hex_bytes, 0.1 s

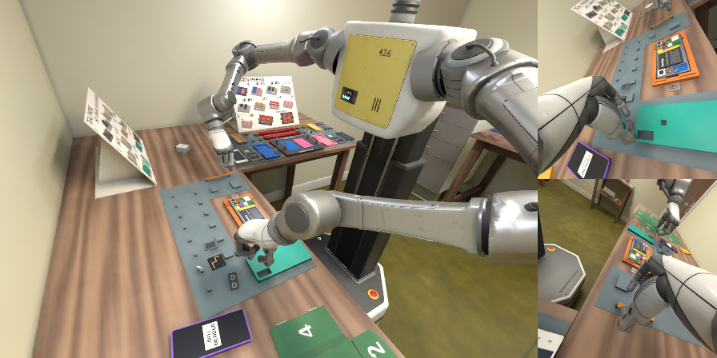R -121 485 823, 9 100 1, 39 -3 -92, 18, tips 16 26 122, 18 73 124, 7 47 80, -11 44 72. L 4 475 389, 0 100 0, 87 0 -50, 1, tips 18 -38 122, 19 -64 124, 7 -47 80, -11 -44 71. Base. Camera 528, 4 54 84, 100 -7 0

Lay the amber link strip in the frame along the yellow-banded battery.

7FD7F580E8067F57F2E4A80781C800800800800800800800800800800800800800800800800FCD800800800800800800800800800800800800800800800
